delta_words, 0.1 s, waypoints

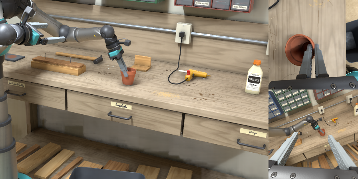R -282 307 1325, 48 14 87, 77 40 -49, 80. L -12 594 1731, 43 90 2, -29 16 -94, 6. Camera 661, 2 36 93, 100 -5 0

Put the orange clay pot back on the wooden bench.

R right 0 L right 1 down 4 tipaway 0 close 6
